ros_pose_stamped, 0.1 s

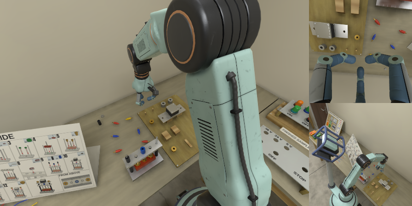R 473 -59 174, -2 -1 -100, 41 91 -2, 25, tips 0 -21 132, 18 10 132, -18 10 132. Base. Camera 39 167 696, 56 -37 -74, -55 -84 0
pose: {position: {x: 0.4732, y: -0.0587, z: 0.1745}, orientation: {x: -0.212, y: -0.977, z: 0.007, w: 0.007}}
gripper: {position: 0.0255}
thumb: {thumb_x: 0.0000, thumb_y: -0.0209, thumb_z: 0.1323}
index: {index_x: 0.0181, index_y: 0.0100, index_z: 0.1325}
middle: {middle_x: -0.0179, middle_y: 0.0104, middle_z: 0.1324}
base: {forward: 0.0000, left: 0.0000, turn_left: 0.000}

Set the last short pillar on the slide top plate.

pose: {position: {x: 0.4987, y: -0.0161, z: 0.1557}, orientation: {x: -0.204, y: -0.979, z: 0.002, w: 0.005}}
gripper: {position: 0.0258}
thumb: {thumb_x: 0.0000, thumb_y: -0.0208, thumb_z: 0.1323}
index: {index_x: 0.0183, index_y: 0.0100, index_z: 0.1326}
middle: {middle_x: -0.0181, middle_y: 0.0100, middle_z: 0.1324}
base: {forward: -0.0001, left: 0.0001, turn_left: 0.000}
